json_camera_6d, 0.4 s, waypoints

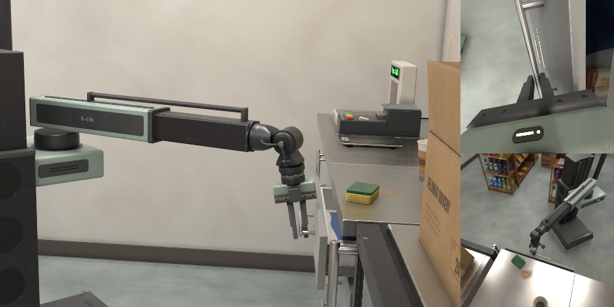R 190 215 1786, 15 97 19, 98 -13 -12, 17. Camera 593, 3 -98 -21
{"arm": {"position": [0.190, 0.215, 1.786], "rotation": [0.089, -0.201, 0.976, 0.985, -0.129, -0.116], "gripper": 0.017}}

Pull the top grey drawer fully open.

{"arm": {"position": [0.095, 0.210, 1.796], "rotation": [0.081, -0.259, 0.962, 0.989, -0.097, -0.109], "gripper": 0.015}}
